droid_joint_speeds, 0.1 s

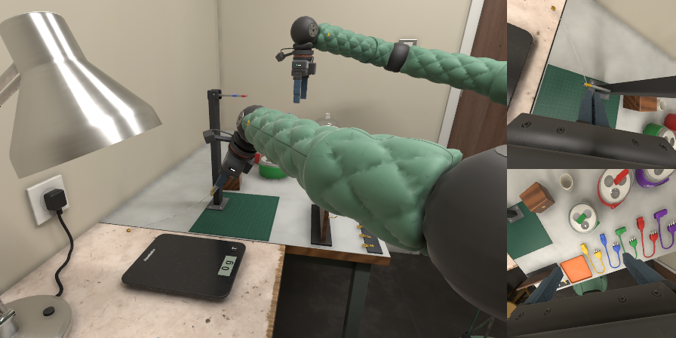R joints 104 44 -90 97 -79 98 -126, 806 -210 1058, 0 0 -100, 0 -100 0, 110. L joints 87 43 -91 97 64 -60 75, 936 167 870, 54 -18 -82, 16 -94 31, 2. Torso joints 546. Camera 615 799 1171, 32 -88 -35, -94 -34 0

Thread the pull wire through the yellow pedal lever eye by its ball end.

[0.00, 0.00, 0.00, 0.00, 0.00, 0.00, 0.00, 0.00, 0.00, -0.05, 0.00, 0.08, 0.08, -0.21, 0.16, 1.00, 0.000]
